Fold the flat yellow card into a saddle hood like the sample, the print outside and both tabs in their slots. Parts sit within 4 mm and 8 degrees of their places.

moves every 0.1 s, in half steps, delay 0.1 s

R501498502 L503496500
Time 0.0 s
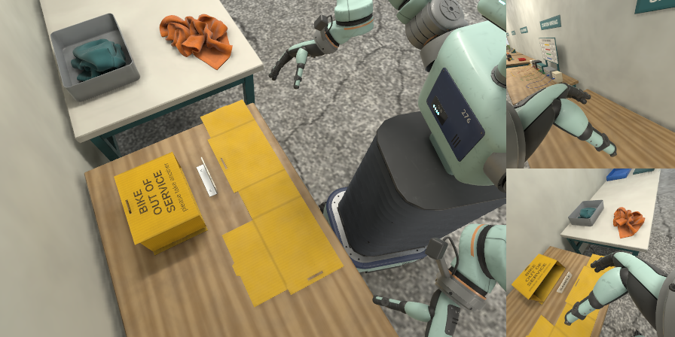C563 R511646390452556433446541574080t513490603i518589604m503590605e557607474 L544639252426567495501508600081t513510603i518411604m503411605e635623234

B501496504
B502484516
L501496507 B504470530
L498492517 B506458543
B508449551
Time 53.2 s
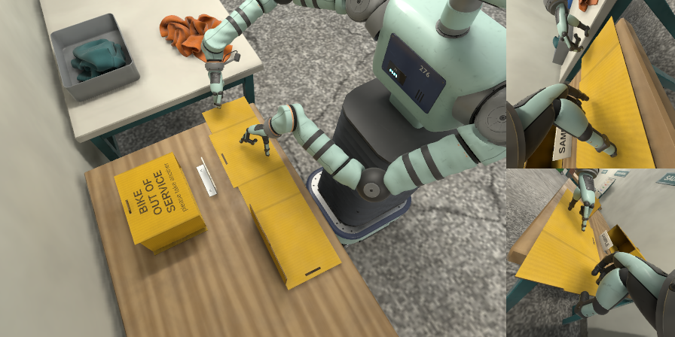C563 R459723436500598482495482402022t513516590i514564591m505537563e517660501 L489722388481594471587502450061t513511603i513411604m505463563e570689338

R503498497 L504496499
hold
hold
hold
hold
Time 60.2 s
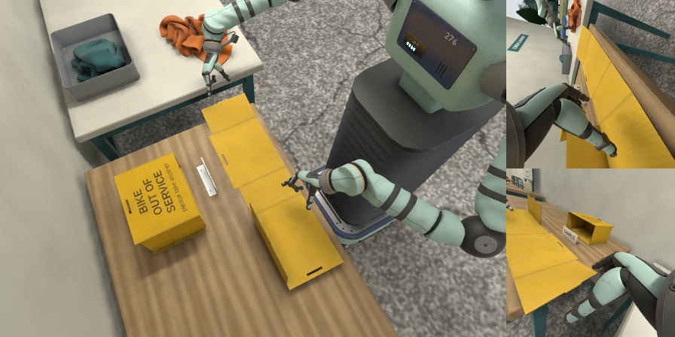C563 R459711444532586460435489425060t513489603i513589604m505537563e525656499 L521710337457584466567504426061t513511603i513412604m505463563e615673299

R502512514491526479500 L554510421492514506500
R502514514489528478500 L554510418492512506500
R502518512489528481500 L554514421492512506500
R507538499492522484500 L546532436494510505500
R513554487494516487500 L531546453495508504500
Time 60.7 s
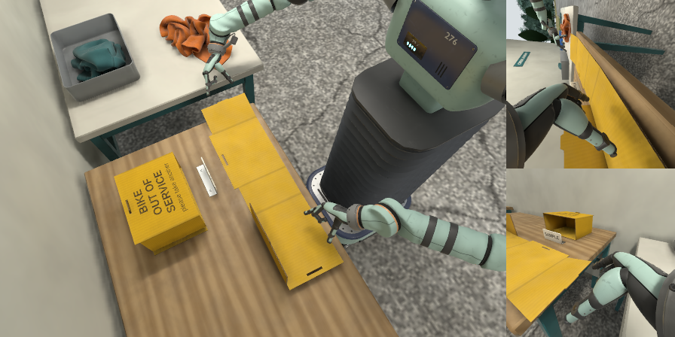C563 R459716447535574443417497445060t513489603i513589604m505537563e528659499 L535714316448578466557502418061t513511603i513412604m505463563e633659285

R509536490496508493500 L515532474
R503510497
L501498502
hold
hold
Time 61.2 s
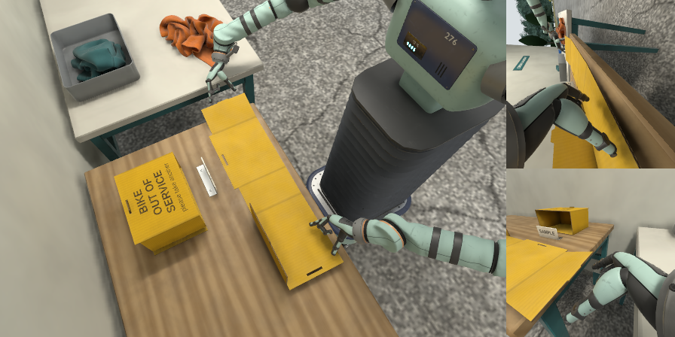C563 R460723445536571439414500449060t513489603i513589604m505537563e529664496 L538720311446577466555502416061t513511603i513412604m505463563e636656284

hold
R507506489500502500500 L501510502
R510512481 L501522502
R515506474 L501524502
R518496472 L503520500498500501500
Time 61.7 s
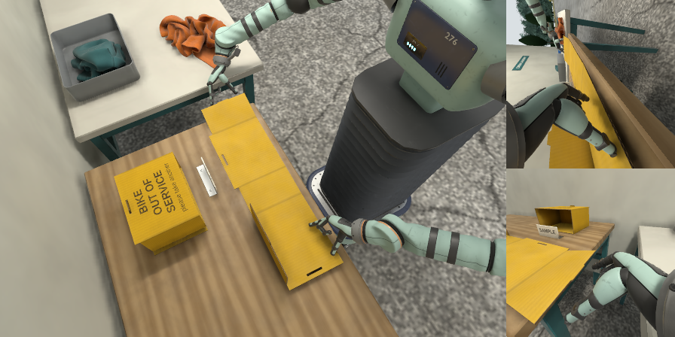C563 R461724443536571439414500450060t513489603i513589604m505537563e530665495 L538724311446577466555502417061t513511603i513412604m505463563e636658285

R520480468 L503514500
R520460465 L503508500
R519432466e499462537
R517410467500500500500e492444543 Lt503498501i502498500
R517398467e489436540
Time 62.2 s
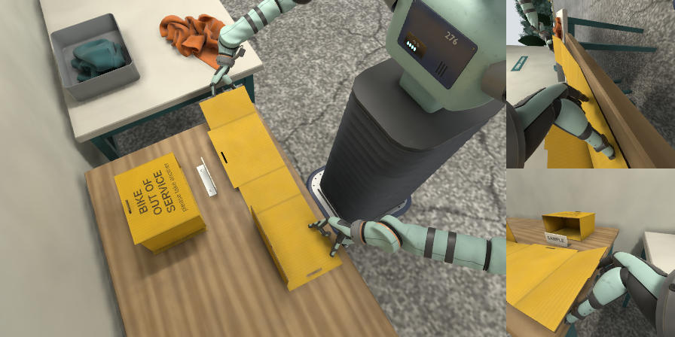C563 R466714434535571439413500450060t513489603i513589604m505537563e532661502 L538726312445576465555501417062t510512602i511412604m505463563e635660286

R517396465e489436530 L500502500t504498501i502498499
R519400461498496501500e487438522 Lt505498501
R524404454497494503500 Lt505497501i503498499
R526406450497494503500 Li503498500
R526410444498492504500 Lt506496502
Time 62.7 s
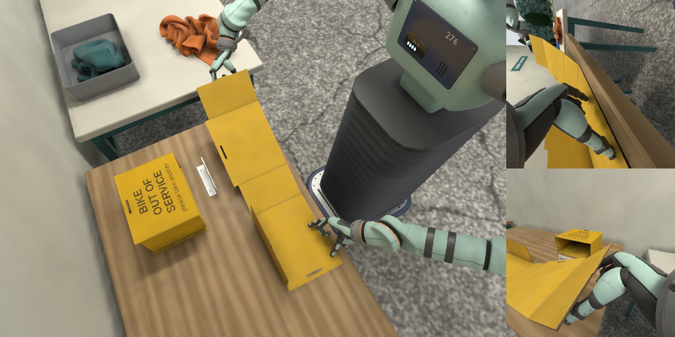C563 R470690424535571439414499449060t513489603i513589604m505537563e528643510 L538726312445576465555501417063t510512602i512411603m505463563e635660286

R532418435498488507500i500501500
R536426428501486510500 Lt507495502
R538434421500482513500 Li503500500
R540440417502480514500 Lt507495502
R542446413503480516500 Lt507495502
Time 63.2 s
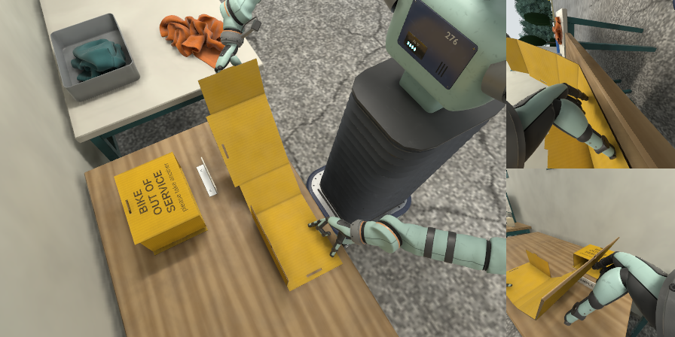C563 R480667404536575444422491438060t513489603i513589604m505537563e521633506 L538726311446576465555501417063t511512603i513410603m505463563e635660286

R544450412501480517500 L502504499t508494502
R545464408501478520500 Li503501500
R548476405504476523500 Lt508494502
R549482402502476524500 Lt508494502i502503501
R550488401502476524500 Lt508493502i502505502
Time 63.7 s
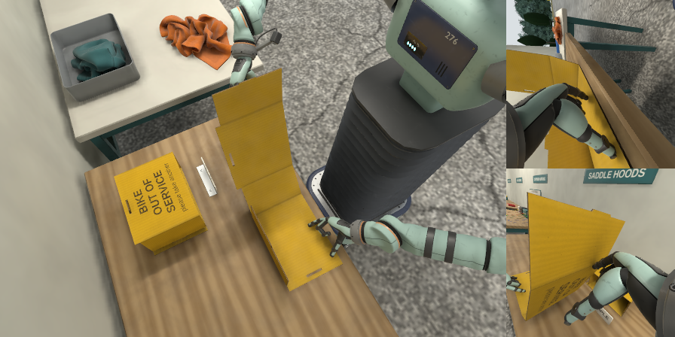C563 R491657379531583454440480423061t513489603i513590603m505537563e511633490 L538726311446576465555501417063t512512603i513409602m505463563e635660286

R550494401502476524500 Li502507503
R549498402503478526500 Li502509503
R548508405503480529500i500499501 Lt509492503i502511503
R550520407503480531500 Li502512503
R548526408503480531500 Li502512503
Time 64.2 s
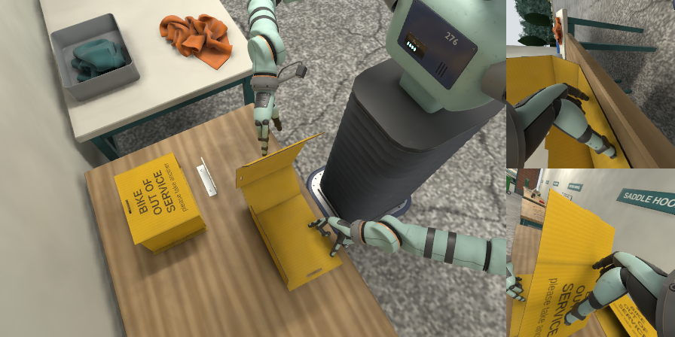C563 R504658352518591462464470412061t513489603i513590604m505537563e503637465 L538726311445576465555501416062t512512603i513412604m505463563e635660286

R547528409503482531500 Lt509492503i502513503
R545532413506482532500
R543538420508482532500i501499500 L503506500502500499500t509492503i503512503
R538544427510484531500
R534546435514486530500
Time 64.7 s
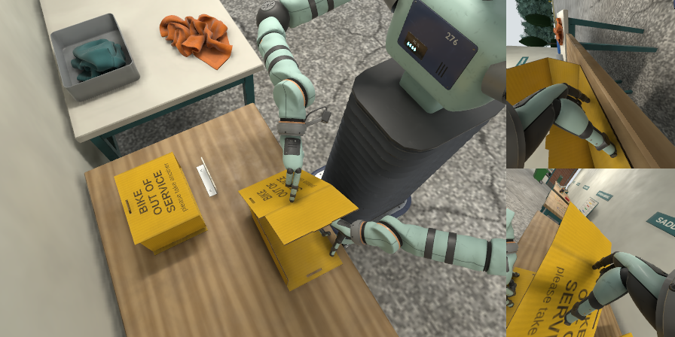C563 R515668328497595469490469406060t513489603i513588604m505537563e506640438 L538726311445576466555502416059t513511603i513417605m505463563e635659286

R529546444517488530500 Lt508492503
R524546451520490530500
R522544458523490528500i500501500
R517538467522492523500 Lt508491503i503508502
R510522484514496514500
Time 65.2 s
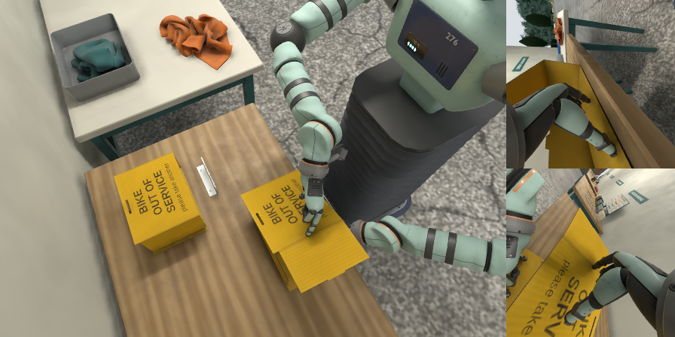C563 R522681314473595486507487401060t513489603i513589604m505537563e514639417 L538726311445576466555502416058t513511603i513418606m505463563e635659286

hold
Ri500499500 Li503508501
Ri500498500 Lt508492502i503507501
Ri500497500
R500498500i500497501
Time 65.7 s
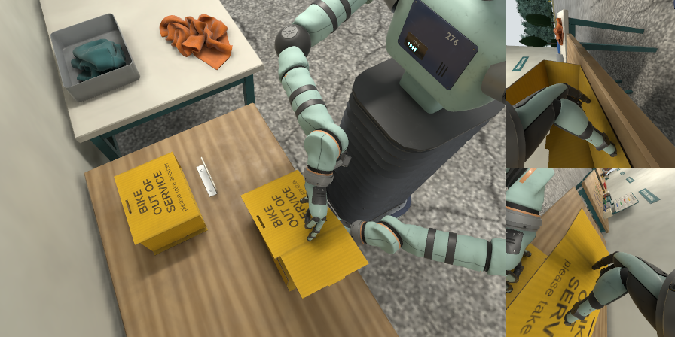C563 R523683313470595489509492401060t513489603i513587604m505537563e517638412 L538726311445576466555502416058t513511603i513418605m505463563e635659286

Ri501497501
Ri501496501
Ri501495501 Li504507502
Ri500496501
Ri500496501
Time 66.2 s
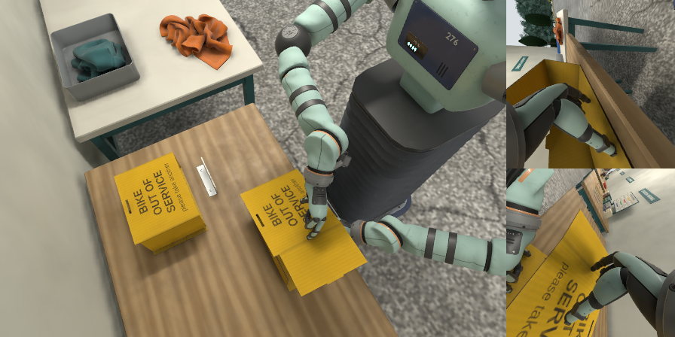C563 R523683313470595489509492401057t513489603i513582605m505537563e517638412 L538726311445576466555502416058t513511603i513418606m505463563e635660286

Ri500496501
hold
hold
hold
Li504506501
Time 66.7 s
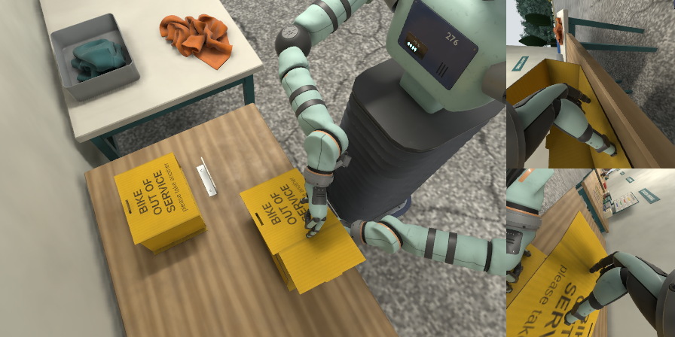C563 R523683313470595489509492401055t513489603i513578606m505537563e517638412 L538726311445576466555502416058t513511603i513418606m505463563e635660286

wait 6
Lt507492502i503507501
Ri500501500
Li503508502
L500502500t502489501i500506499
L500490500t501487497i500512488
Ri500501500 L515474506496502498500t500484490i500512486
L537460513487502497500t499487487i500507488
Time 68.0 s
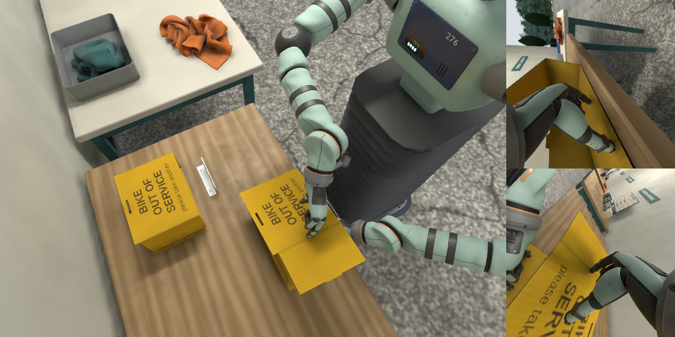C563 R522683313470595490509492401055t513489603i513578606m505537563e517638412 L538725311446577466555502416047t513503604i513426603m505463563e635659285

Ri500501500 L546456514479502494500t499490490i500506495
L536464509471504490500t500491495i500503499
Ri500501500 L524470504467504491500t500496498i500504500
L518474500467504491500t501497499i500501500
Ri500502499 L516474497465504490500t500494499i501507498m500500498
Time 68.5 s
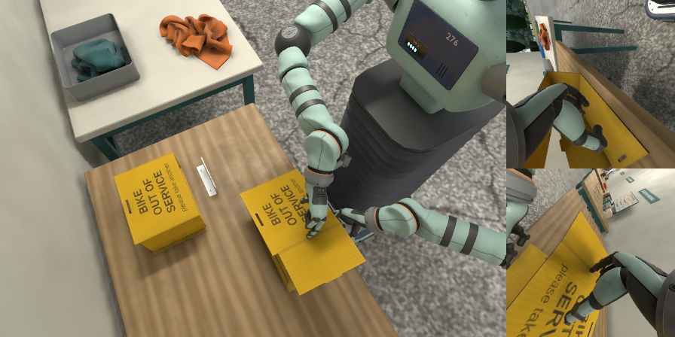C563 R523683313470595489509492401056t513489603i513579606m505537563e517638412 L547716312449571451552480417025t513487591i513435591m505463563e642656285

L516474497465504490500t500499500i500501500m501500500
L513474497465504490500t500498499i500504499m500500499
L512474495465504490500t500501500i499497501m500500501
L509472495465504490500
Ri500500501 L505472493465504490500
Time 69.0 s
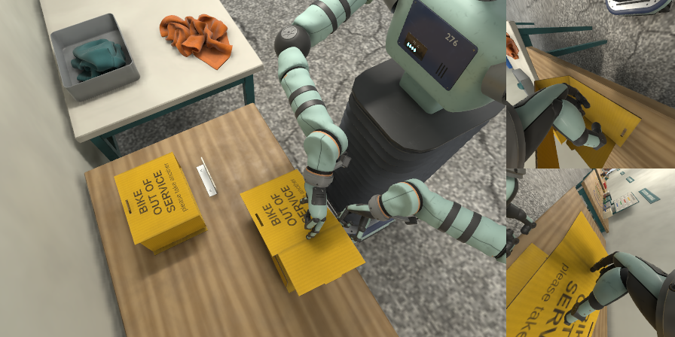C563 R522683313470595490509492401056t513489603i513581605m505537563e517638412 L551709310452556432545450426020t513483590i514439591m505463562e640655284

Ri500499500 L504474492467504488500i500499500
Ri500498500 L502474490467504491500
L501474489467504491500
L502476490465504490500
L502474490465504490500
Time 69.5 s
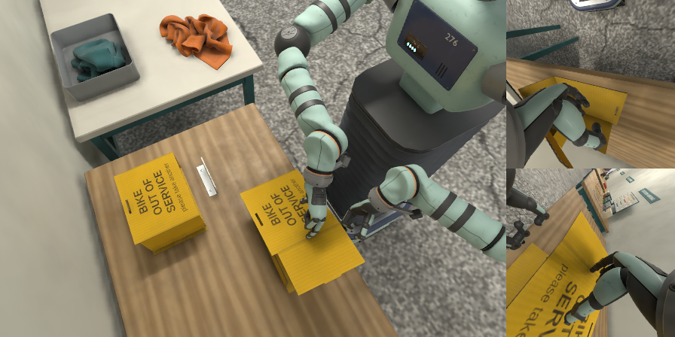C563 R522683313470595490509492401056t513489603i513579605m505537563e517638412 L552701306453536420537425445022t513484590i514437591m505463563e634656284

L501474489465504490500
Ri501499501 L503474487465504490500
L503474487467504491500
L502476490467504491500
Ri500499500 L502476490465502490500
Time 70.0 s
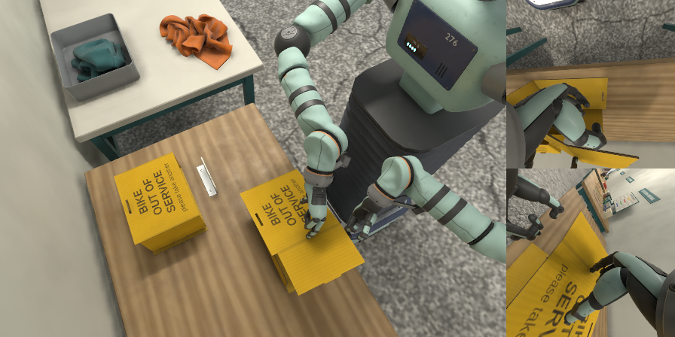C563 R522683313470595490509492401056t513489603i513579606m505537563e517638412 L552694302451514414527408471022t513484590i514437591m505463563e629658285

L503474487465504490500
L503474487465504490500
Ri500501500 L503474487465504490500
L503474487467504491500
L502480490474502493500
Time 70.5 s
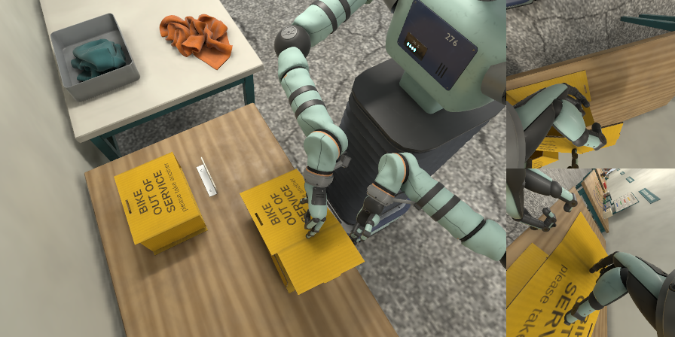C563 R522683313470595490509492401055t513489603i513578606m505537563e517638412 L552687298448490415517401501022t513484590i514437591m505463563e626660286

Ri500501500
Ri500502499 L501496502497500500500
hold
hold
hold
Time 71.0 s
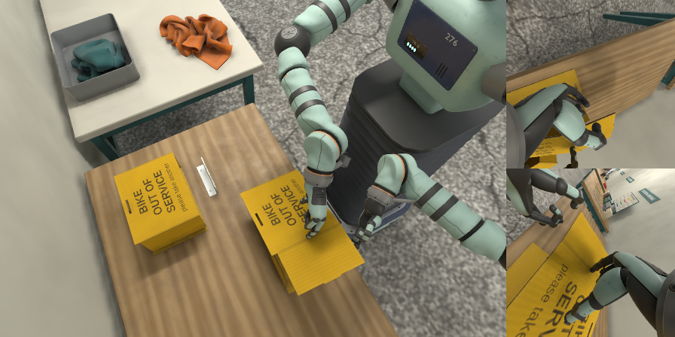C563 R522683313470595490509492401056t513489603i513579606m505537563e517638412 L552685297447482417514402513022t513484590i514437591m505463563e625660286

L501498504
L499498506
Ri499500500
Ri500499500
Ri500499501
Ri500502500
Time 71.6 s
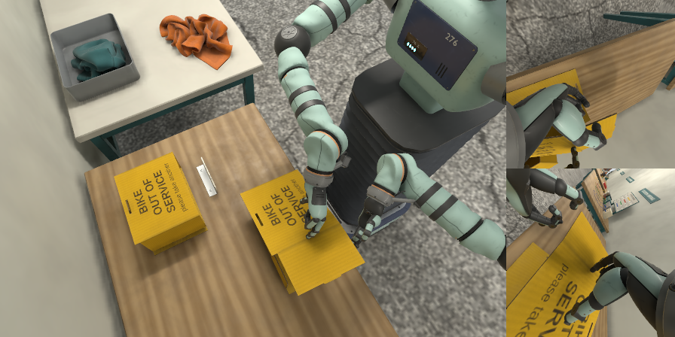C563 R522683313470595490509492401056t513489603i513580605m505537563e517638412 L552685297447482417514402513022t513484590i514437591m505463563e625660287

hold
hold
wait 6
Ri500499500
hold
hold
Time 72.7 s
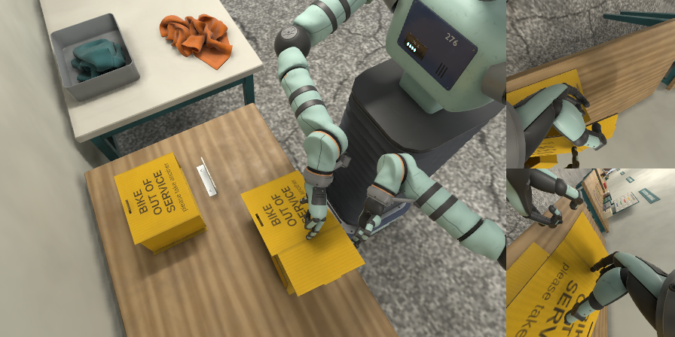C563 R522683313470595490509492401057t513489603i513581605m505537563e517638412 L552685297447482417514402513022t513484590i514437591m505463563e625660287

hold
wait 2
Ri501499500
L496496498497502500500
Ri501499501 L483492483492504496500
Ri500499501 L473492471489504496500
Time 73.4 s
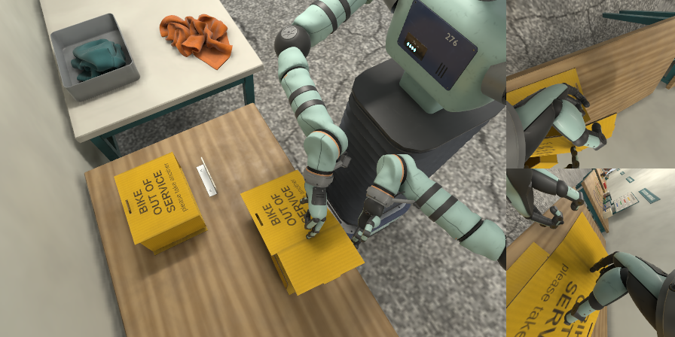C563 R522683313470595490509492401056t513489603i513579606m505537563e517638412 L551685296446481418514402514022t513484590i514437591m505463563e625660286

L472492466493502498500
Ri500499500 L478494471
L490494485
Ri500501499
hold
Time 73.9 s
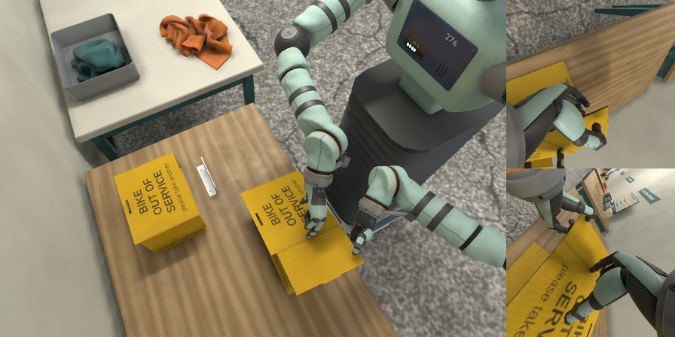C563 R522683312470595490509492401055t513489603i513579606m505537563e517638412 L546684289445478420513402518022t513484590i514437591m505463563e622654284

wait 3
Lt501498500i500503500
Ri500499500 Lt501495500i500505500
hold
Ri500499501 Li501505500
Ri500498501 Li500505500
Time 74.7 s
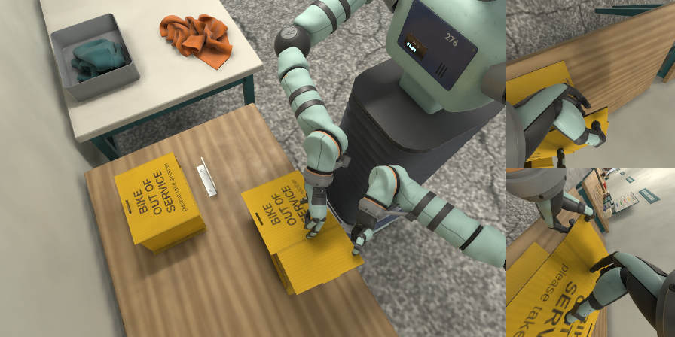C563 R522683313470595490509492401055t513489603i513579605m505537563e517638412 L546684289445478420513402518016t514481590i514441591m505463563e622654283

Lt500499500i500505500
Lt500498500i500505500
Ri499500500 Lt501497500i501505500
Ri500501500 Lt501496500i501505500
Li501505500
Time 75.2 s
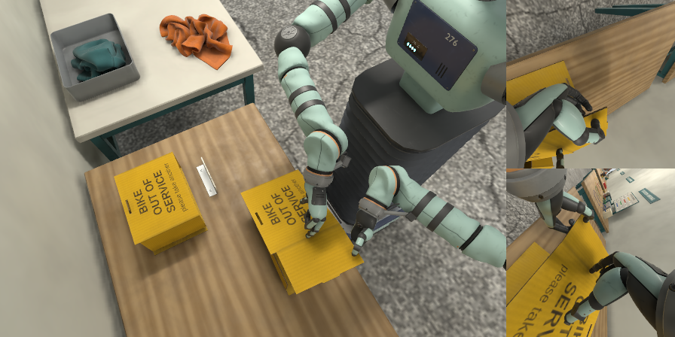C563 R522683313470595490509492401055t513489603i513577606m505537563e517638412 L546684289445478420513402518010t514477590i515447592m505463563e622654283

Ri500502500 Lt500497500i500505500
Ri500502499 Lt500497500i500505500
Ri500502499 Lt500497500i501505500
Ri500503499 Lt500501500i500501500
Lt500499499i500502498m500500499
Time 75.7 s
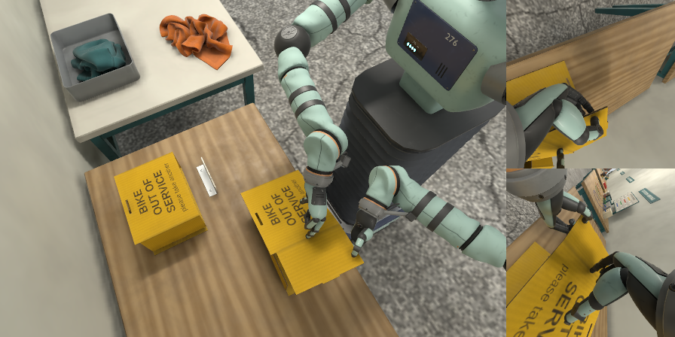C563 R522683313470595490509492401055t513490603i513579606m505537563e517638412 L546684289444478420513402518002t515473591i516455592m505463563e622654283

Lt500495497i500504496m500500497
Lt501491496i502507495
Ri501500500 Li501505497m500500497
Lt501492497i501506498m500500497
Ri500504500
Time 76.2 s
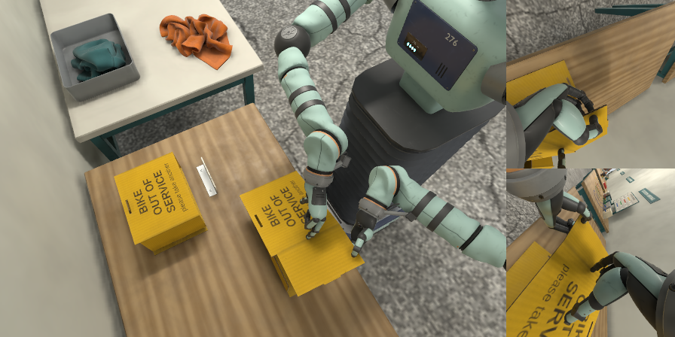C563 R522683313470595490509492401056t513489603i513581605m505537563e517638412 L546684289444478420513402518000t515471589i518459589m505463560e622654283

Ri500507499 Lt501491496m500500497
Ri500508498 Li501507496
Ri500506498 Lm500500497
Ri500503499
hold
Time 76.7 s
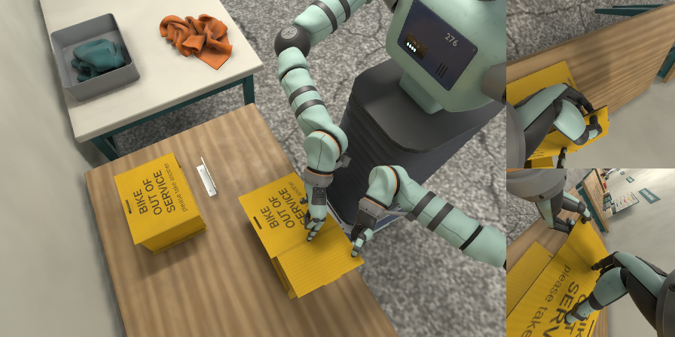C563 R522683313470595490509492401059t513489603i513586605m505537563e517638412 L546684289444478420512402518000t515471590i517459590m505462557e622654283

hold
Lt501490496m500500498
hold
hold
hold
